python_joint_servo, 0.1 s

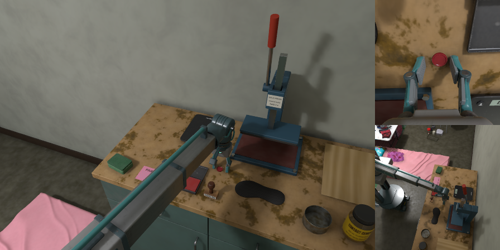R joints 12 88 226 165 0 -88 -12, 884 -170 14, 0 0 -100, 0 100 0, 44. Torso joints 565. Base. Camera 119 -399 889, 70 34 -63, 40 -91 -5
arm.servo_j([0.201, 1.532, 0.226, 0.165, 0.000, -1.532, -0.202])
arm.gripper.move(0.044)
torso.move(0.565)
base.move(0.000, 0.000, 0.000)

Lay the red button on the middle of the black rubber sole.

arm.servo_j([0.201, 1.526, 0.227, 0.165, 0.000, -1.527, -0.202])
